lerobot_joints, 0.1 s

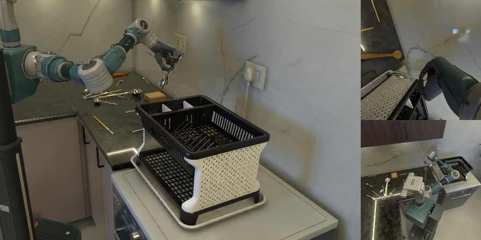R joints 80 121 -55 111 65 -87 2, 230 -649 349, -32 -48 -82, 88 -47 -7, 0, tips 18 38 106, 19 51 108, 6 45 63, -10 43 56, -22 42 51. Torso joints 720. Base. Camera -1141 -1055 761, 88 23 -41, 27 -96 4
{"j1.pos": 79.6, "j2.pos": 121.1, "j3.pos": -54.9, "j4.pos": 111.0, "j5.pos": 65.5, "j6.pos": -87.0, "j7.pos": 2.2, "grip.pos": 0, "thumb_x.pos": 17.5, "thumb_y.pos": 37.7, "thumb_z.pos": 106.2, "index_x.pos": 19.1, "index_y.pos": 51.1, "index_z.pos": 108.3, "middle_x.pos": 6.3, "middle_y.pos": 45.0, "middle_z.pos": 62.7, "ring_x.pos": -9.9, "ring_y.pos": 42.8, "ring_z.pos": 56.1, "little_x.pos": -22.0, "little_y.pos": 41.9, "little_z.pos": 51.0, "t1.pos": 720.0, "forward.pos": 0.0, "left.pos": 0.0, "turn_left.pos": 0.0}

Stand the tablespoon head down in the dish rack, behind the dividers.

{"j1.pos": 75.5, "j2.pos": 120.7, "j3.pos": -51.4, "j4.pos": 103.9, "j5.pos": 59.4, "j6.pos": -90.1, "j7.pos": -0.2, "grip.pos": 0, "thumb_x.pos": 18.8, "thumb_y.pos": 43.8, "thumb_z.pos": 102.8, "index_x.pos": 20.3, "index_y.pos": 44.9, "index_z.pos": 104.1, "middle_x.pos": 6.3, "middle_y.pos": 44.7, "middle_z.pos": 63.4, "ring_x.pos": -10.0, "ring_y.pos": 42.4, "ring_z.pos": 56.1, "little_x.pos": -21.6, "little_y.pos": 41.9, "little_z.pos": 51.0, "t1.pos": 720.4, "forward.pos": 0.0, "left.pos": 0.0, "turn_left.pos": 0.0}
